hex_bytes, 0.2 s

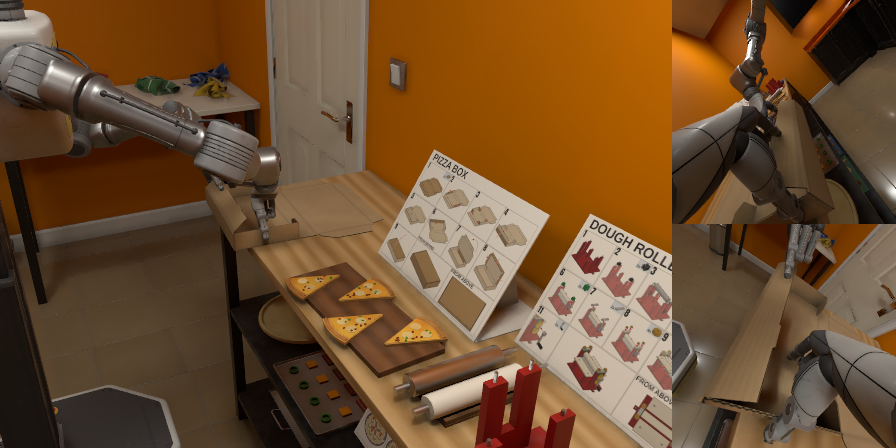R -198 787 1559, 5 99 -16, -16 17 97, 71, tips 9 -7 133, 16 114 133, 6 47 80, -11 43 71. L -354 744 1757, 32 92 -23, -43 35 83, 75, tips 9 11 132, 17 -113 134, 7 -47 81, -11 -43 71. Base. Camera 810, 0 44 90, 100 0 0

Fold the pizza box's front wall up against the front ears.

8008008008008008007478008008008008008008008008008008008007DA7EF84C6BD91479A533800800800800800800800800800800800800800800800
